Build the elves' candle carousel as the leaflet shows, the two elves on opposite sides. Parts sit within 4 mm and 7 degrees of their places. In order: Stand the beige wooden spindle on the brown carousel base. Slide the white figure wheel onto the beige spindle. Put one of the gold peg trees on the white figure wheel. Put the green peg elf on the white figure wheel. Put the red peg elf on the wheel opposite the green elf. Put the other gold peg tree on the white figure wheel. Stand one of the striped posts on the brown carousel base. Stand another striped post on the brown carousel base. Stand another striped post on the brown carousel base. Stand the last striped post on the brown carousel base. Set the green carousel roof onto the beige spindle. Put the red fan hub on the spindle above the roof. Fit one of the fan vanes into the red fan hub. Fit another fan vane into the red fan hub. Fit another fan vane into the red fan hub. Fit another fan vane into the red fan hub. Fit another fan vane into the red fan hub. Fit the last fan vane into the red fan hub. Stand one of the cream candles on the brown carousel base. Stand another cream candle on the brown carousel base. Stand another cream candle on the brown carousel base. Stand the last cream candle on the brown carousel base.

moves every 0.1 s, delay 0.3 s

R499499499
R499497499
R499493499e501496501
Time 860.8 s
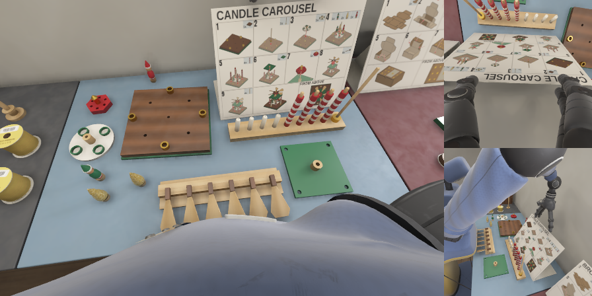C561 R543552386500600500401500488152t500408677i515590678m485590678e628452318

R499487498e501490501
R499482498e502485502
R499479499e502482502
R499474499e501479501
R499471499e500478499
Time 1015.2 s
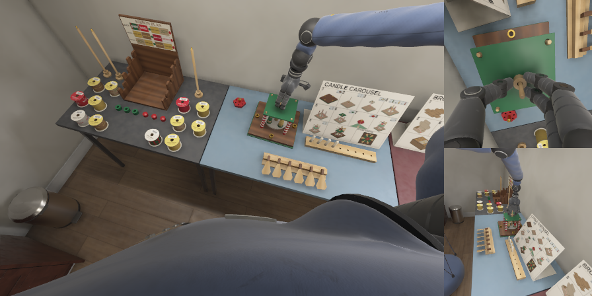C561 R580688419497600496445495417014t500481676i515520678m485515678e647552350

Rt500491501i500503500m500508500
Rt500491501i500502500
Rt500492501
Rt500493502
hold
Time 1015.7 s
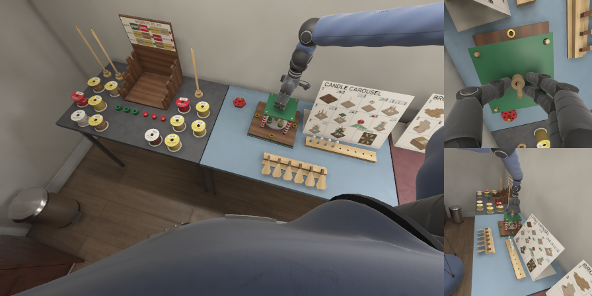C561 R580688419497600496445495417025t500476675i515525678m485523678e647552351

hold
hold
R499497499t500490501i500506500m500506500
R499494499t500489501
Rt500494500
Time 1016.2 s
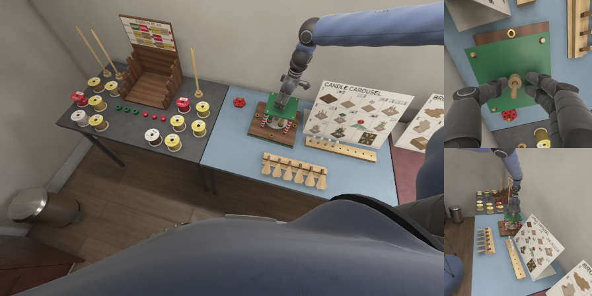C561 R580688419497600496445495417032t500471676i515525678m485525678e647552351

Rt500503500
hold
Rt500505500
hold
hold
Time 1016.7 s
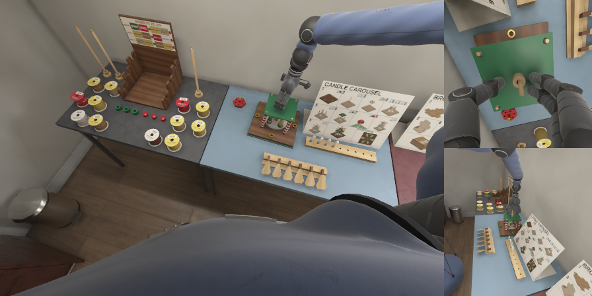C561 R580687419497600496445495417045t500463677i515531678m485531678e647551350

hold
hold
hold
R499489498
R499479498
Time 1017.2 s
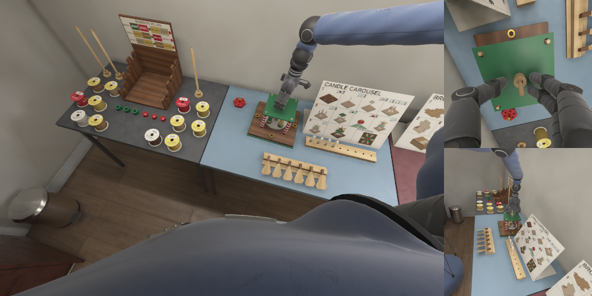C561 R580687419497600496445495417042t500467677i515531678m485531678e647551350

R500473499
R499472500
R497473500e500488500
R493477504t500505500i500496500m500497501e496488504
R481491514500501500500t500506500i500495500m500496501
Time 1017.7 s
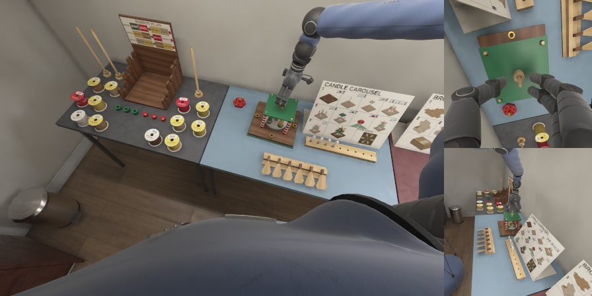C561 R580678419497600496445495417042t500467677i515531678m485531678e648548349

R469508523500503499500t500506499i500495500m500496500
R462520528500503499500t500505500i500495500m500494500
R461524529500503499500t500503499i500499499m500498499
R462526528501504500500t500507498i500495499m500494499
R462527528502505500500t500502499i500498499m500498499
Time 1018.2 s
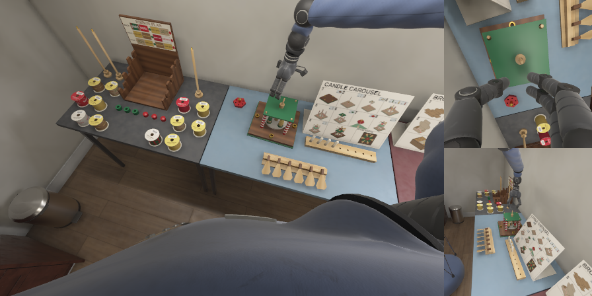C561 R571675427497600496443495418032t500473677i515527678m485527678e642545355

R464527527502505500500t500507498i500494499m500494499e454522524
R464528527501505500500t500499500i500500501m500499500e450523523
R464529527501504500500t500504499i500497499m500496499e449527520
R464530527502504499500t500496502i500502501m500502501e448529516
R465533526502504499500e445530513
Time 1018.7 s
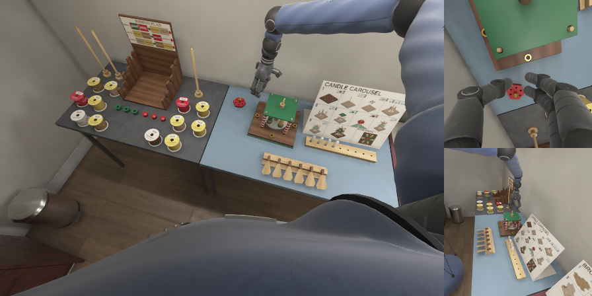C561 R551690443497600496436495423020t500479675i515522677m485521677e618555369

R468533524502503500500e444530512
R477528517502502500500
R486522510502502500500
R495511504
R498503500
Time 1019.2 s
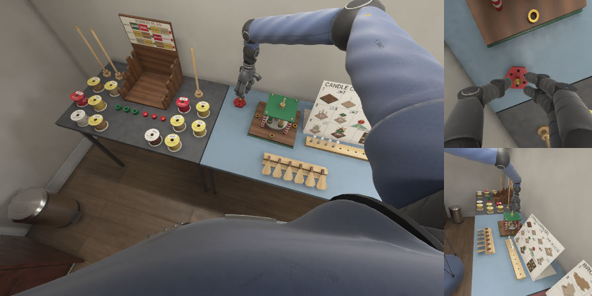C561 R533708457498600496431496428024t500476677i515523678m485522678e590569378

hold
hold
R499504500
R499510501
R500516500
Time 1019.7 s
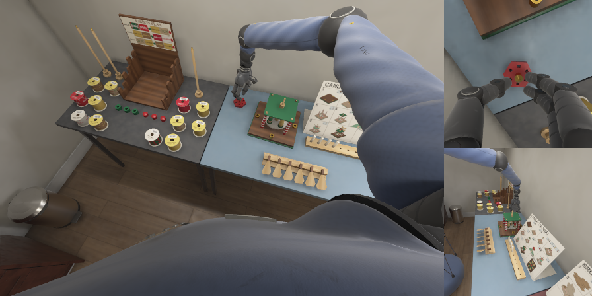C561 R531713460497600498430497428024t500476677i515523678m485522678e583574378

R500519500t500504500i500496500m500496500
R500517499t500503500i500499500m500498500
R499511498t500506498i500496499m500496499
R500505498t500501500i500499500m500499500
R499501498t500503499i500497499m500497499
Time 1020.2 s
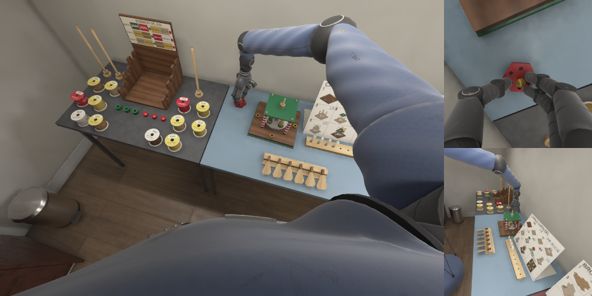C561 R531721460497600497430496428021t500477677i515522678m485521678e579580378

Rt500504499i500497499m500496499
Rt500503499m500498499
Rt500503499m500498499
Rt500502500i500498500m500498500
Rt500502500
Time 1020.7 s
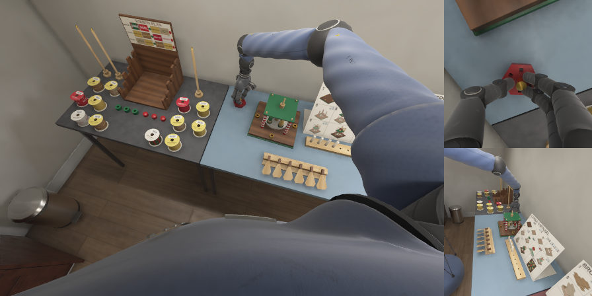C561 R531723460498600498430497428012t500482675i515518677m485517677e578582378

Rm500499500
Rt500502500i500498500m500498500
hold
Rt500502500
R500498499t500502500i500498500m500498500
R500494499
R499489499i500498500m500497500
R499486498t500503499i500497499m500497499
R500487498
R500491499
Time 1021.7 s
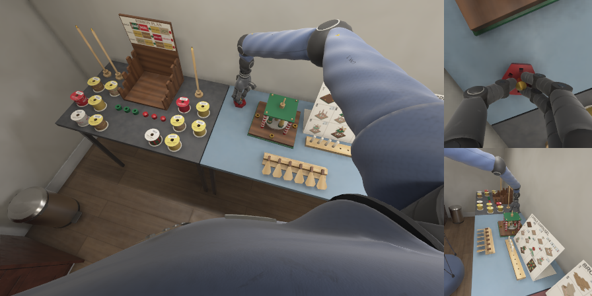C561 R531723460498600498430497428005t500487675i515515677m485514677e578582378

hold
hold
hold
R501487497500499500500
R504474494500497500500
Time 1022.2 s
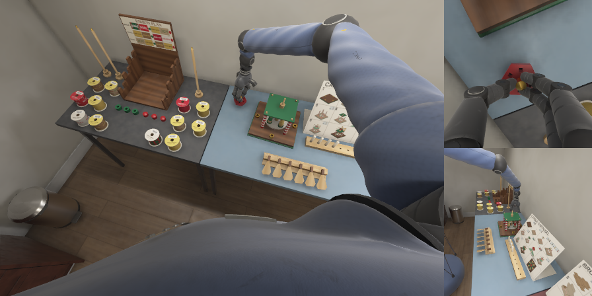C561 R531718460497600498430497428004t500487675i515514677m485513677e580579378

R511462490500495500500
R519456483499494500500
R524455479499492500500e536467496
R527457477499491500500
R529458475499490500500m500499500
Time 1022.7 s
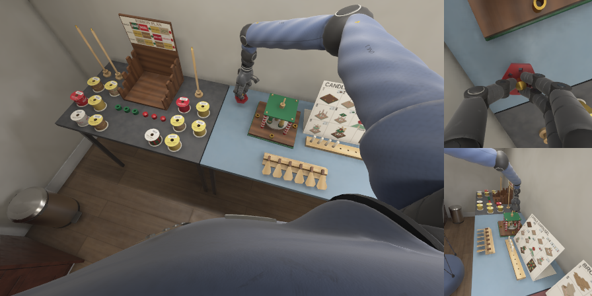C561 R534709458498600498433497425004t500487675i515514677m485513677e588572377

R530460474499490500500
R531462473498490500500
R532463472498489500500t500503499
R533464472498489500500
R534465471499490500500m500498499e535478479
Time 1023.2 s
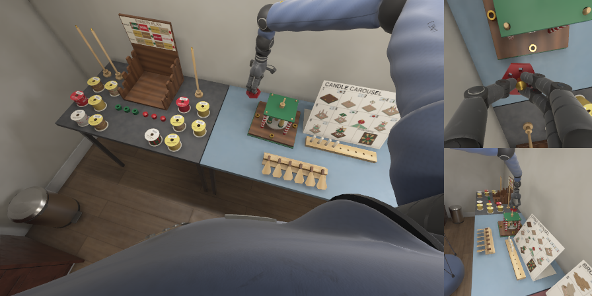C561 R548686446498600498447497415004t500487675i515514677m485513677e613553372

R536467470499490500500e537478476
R536470469498491500500e534482476
R535477471498492500500e532488476
R532488473499494500500e529495477
R521503481499496500500
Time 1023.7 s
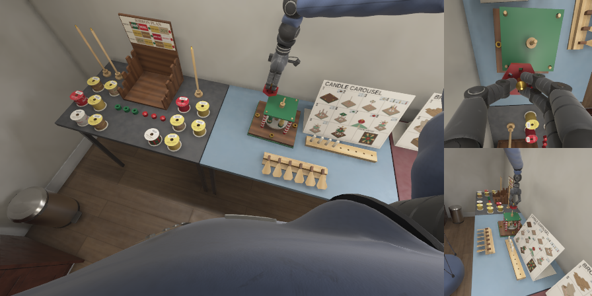C561 R567668431498600497464497407003t500487675i515514677m485513677e635539359

R511513490499497499500
R503511496
hold
hold
hold
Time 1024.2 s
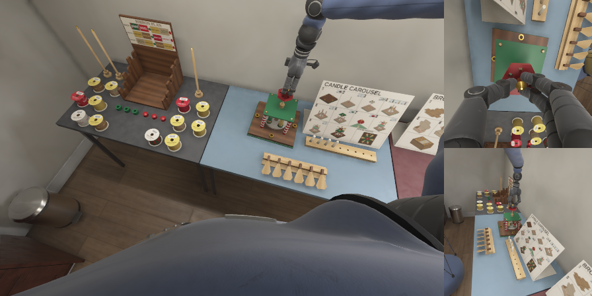C561 R580666420499600496475495403003t500487675i515514677m485513677e647537350

hold
Rm500499500
R499500499
R499501498
R499502497
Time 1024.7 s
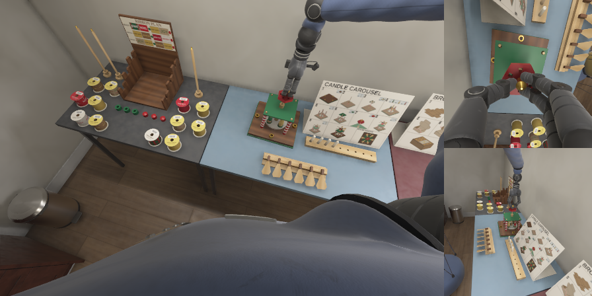C561 R581667419499600495475495403003t500487675i515514677m485513677e648538349

R499502498
R499502498
R499502499m500498499
R499502499
hold
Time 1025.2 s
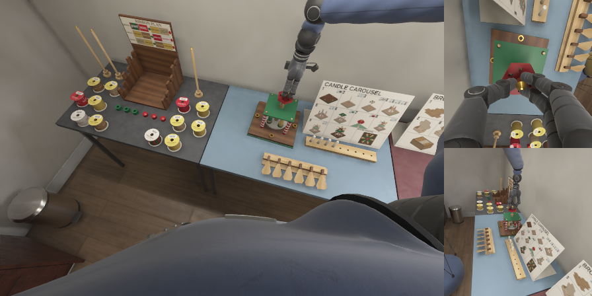C561 R581668419499600495475495403003t500487675i515514677m485513677e647538349

hold
hold
R499501499
R499504499
R499505498
R499505498t500502499i500498500m500499500
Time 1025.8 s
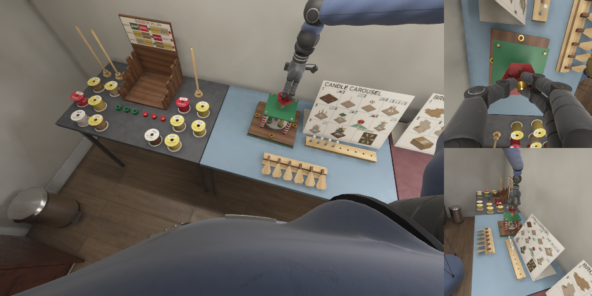C561 R581670419499600495475495403003t500487675i515514677m485513677e647539349

R499503499t500501500i500499500
Rt500499500i500501500m500501500
Rt500497500i500502500m500502500
Rt500496500i500504500m500504500
Rt500495500i500504500m500505500
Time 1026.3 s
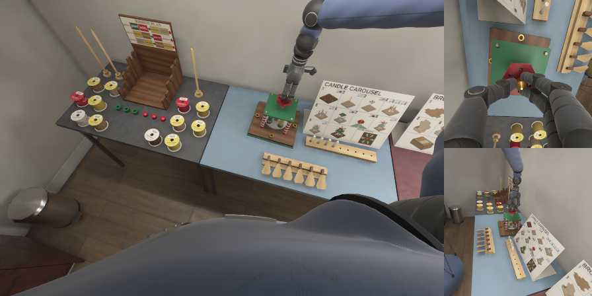C561 R581673419499600495475495403003t500488675i515514677m485513677e647541350

hold
Ri500501500
hold
hold
hold
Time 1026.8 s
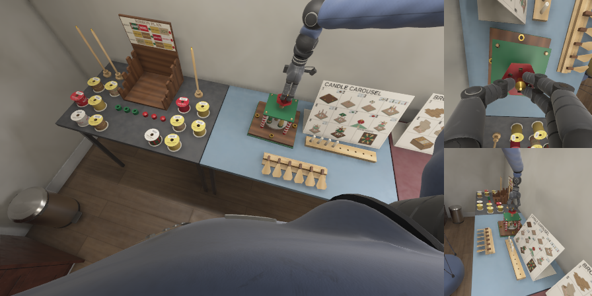C561 R581673419499600495475495403011t500483675i515518677m485517677e647541350

R499490499
R499481498
R498475498t500498501i500501500m500501500
R497475496500502500500t500497501i500501501m500502501e501489498
R487480488501508500500m500501501
R477489478502515499500
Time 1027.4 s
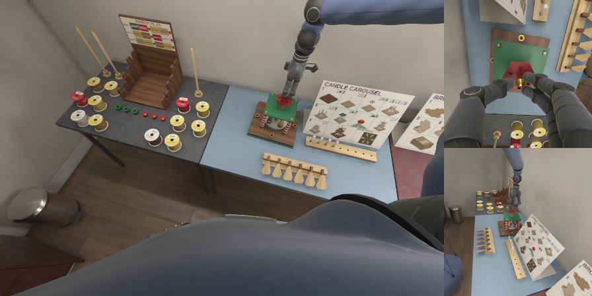C561 R581668419499600495475495403014t500482675i515518677m485518677e648539349

R471501469503523498500
R470511464504529498500
R475520464504531499500e500515501
R480525468505533500500
R486529472505533500500
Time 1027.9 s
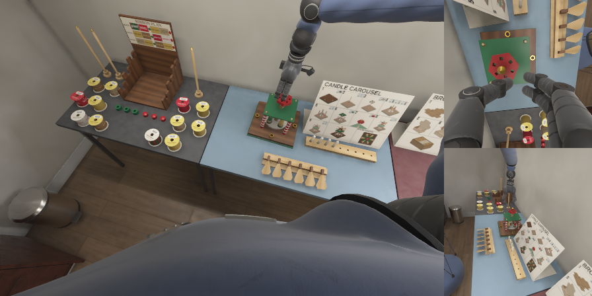C561 R571663409500600500449500414018t500479676i515520678m485520678e649537348

R491532475505533501500
R495534480505533502500e503524498
R499537484506533502500e502524498
R502539490506532502500
R504542495507532503500
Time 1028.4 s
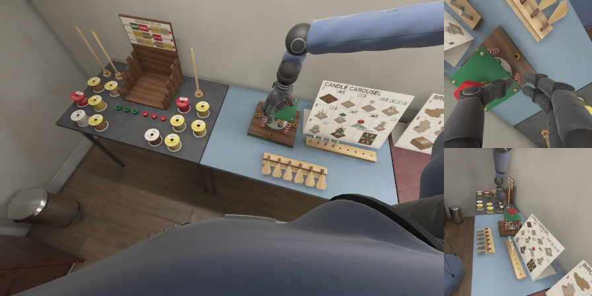C561 R563679394504600508409507460018t500479676i515520678m485520678e649547348

R505546499507531504500
R505545503506527504500e499529497
R503537503505520503500
R501526502504512502500
R500513499502505501500
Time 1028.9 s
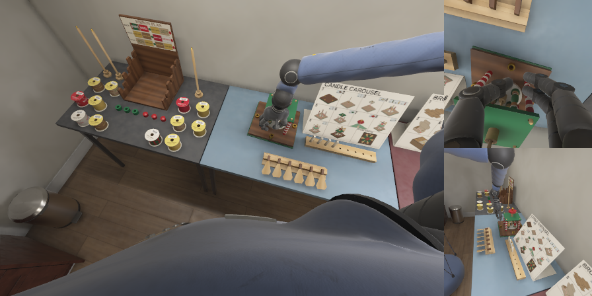C561 R565703392506598517402503519018t500479676i515520678m485520678e649563348

hold
R499498499
hold
R499499500
R499503500
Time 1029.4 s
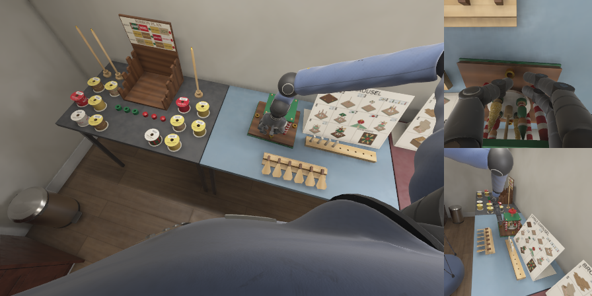C561 R565713393507598520406500534018t500479676i515520678m485520678e647571348

R500507500
R500509500
R499510500
R499510499
R499508499
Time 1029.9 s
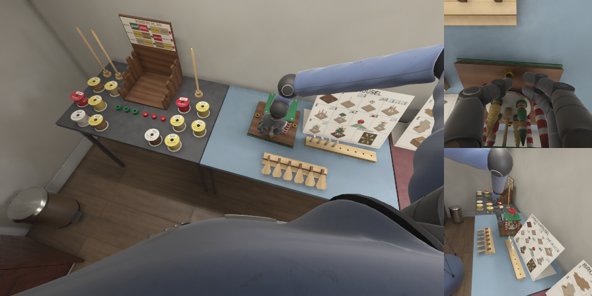C561 R566715393507598520406500534018t500479676i515520678m485520678e647572348

R499505499t500499501
R499505498
R498504494t500499502
R496504489e501503498
R495504484t500497503e502501498
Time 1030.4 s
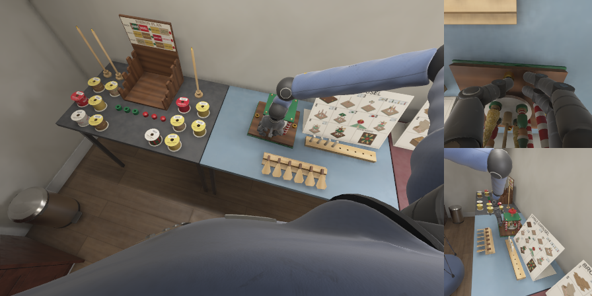C561 R566719394508598520406501534017t500480675i515520678m485520678e646574349

R494503478e502503497
R493503475499501501500t500496502
R494504477
R496504484t500495502
R498503490
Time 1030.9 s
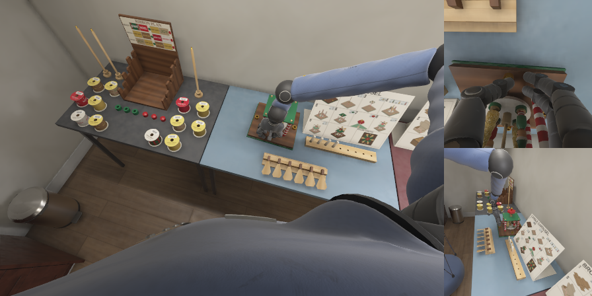C561 R564719389508597521406501533015t500481676i515520678m485520678e645574348

R498498492t500494502
R498493492
R499488495t500494501
R500487497
R499491499t500500499
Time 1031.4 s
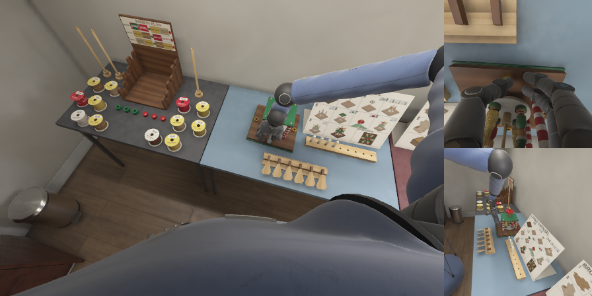C561 R563718385508598520406500533017t500480677i515520678m485520678e646574348

Rt500503499
Rt500504499
hold
R499498498500499500500
R499493497500495499500
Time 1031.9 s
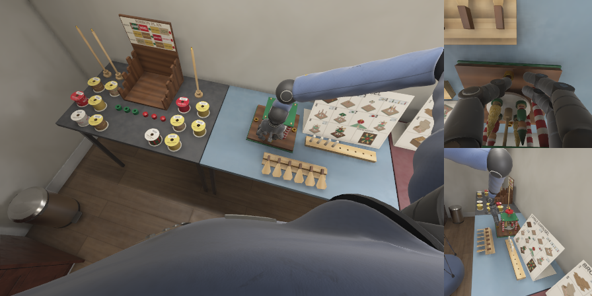C561 R563714385507598520406500534020t500477677i515520678m485520678e647573347

R499489495499490498500t500497500i500504500m500504500
R499490491498480496500t500495500i500506500m500506500e501490501
R499493487497472494500
R499495486497468493500
R499497487497468493500
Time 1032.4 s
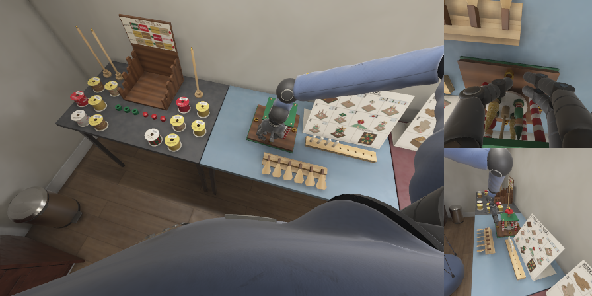C561 R563712383507598519403502523021t500477677i515521678m485521678e648571347

R499497487496467493500e499493503
R499498487496467494500e497492503
R499499488496467494500e497493503
R499499489497468494500e498495502
R498499489497467494500e497495503
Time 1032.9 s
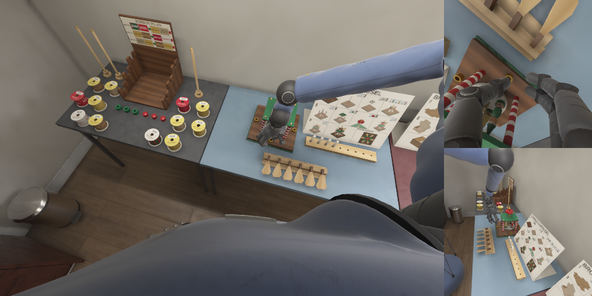C561 R563710376507598517408513463029t500474677i515525678m485525678e647567349

R499499488496467494500
R499499489496467494500e505505496
R499499490496468495500e508510492
R500500489496467495500e504504496
R499500489497467495500
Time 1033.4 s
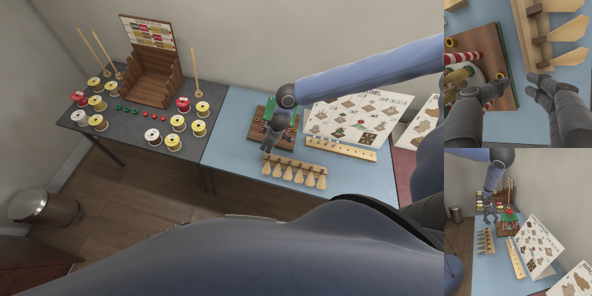C561 R563710370508599515450517415029t500474677i515525678m485525678e645563351

R498499489497467495500
R498500489496467495500e503504497
R499500489496467495500e506510493
R500501489497468496500e504505495
R499501489497468496500e502500499
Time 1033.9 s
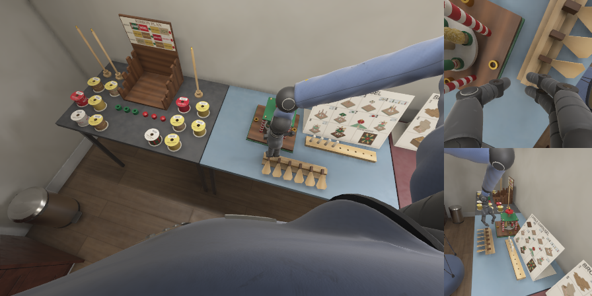C561 R562711365508599513511512401029t500474677i515525678m485525678e646565350

R498500488496467496500e499498501
R498501487496467496500e504505496
R499502487496466496500e508512491
R500504486496467496500e506509494
R499505486497469496500e500504500
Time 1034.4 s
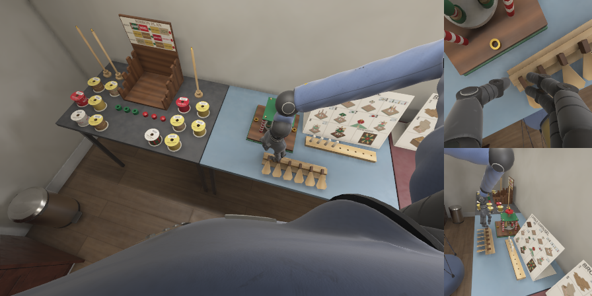C561 R562712360508599511562504422029t500474677i515525678m485525678e646567350

R499506489498475497500e498502501
R498506494498482498500
R499503497499491499500
hold
R500499498500500500500
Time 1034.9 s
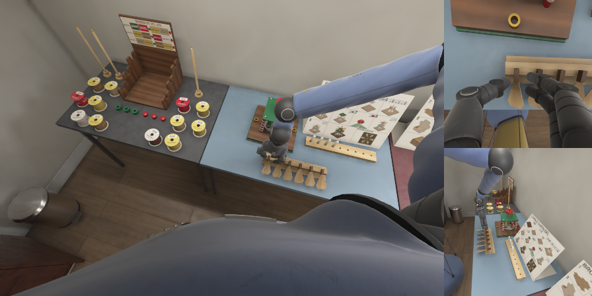C561 R562715353508599510596495472029t500474677i515525678m485525678e646570349

hold
R499500499
R498504500499500499500
R497509500498500499500t500504500i500495500m500496500
R498512500498500499500t500503499i500498499m500498499
